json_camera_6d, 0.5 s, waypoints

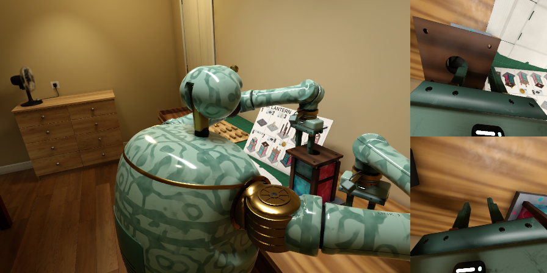R 437 227 737, 5 92 38, -72 -23 66, 39. L 368 43 959, 5 92 38, -43 -32 84, 45. Base. Camera 660, -6 -92 -39
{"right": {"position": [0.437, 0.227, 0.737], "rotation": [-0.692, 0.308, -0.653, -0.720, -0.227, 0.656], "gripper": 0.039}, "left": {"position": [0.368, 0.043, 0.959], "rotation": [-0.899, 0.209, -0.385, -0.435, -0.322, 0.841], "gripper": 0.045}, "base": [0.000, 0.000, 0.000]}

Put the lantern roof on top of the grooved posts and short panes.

{"right": {"position": [0.437, 0.227, 0.737], "rotation": [-0.692, 0.308, -0.653, -0.720, -0.227, 0.656], "gripper": 0.039}, "left": {"position": [0.378, 0.044, 0.964], "rotation": [-0.899, 0.213, -0.384, -0.435, -0.321, 0.841], "gripper": 0.035}, "base": [0.000, 0.000, 0.000]}
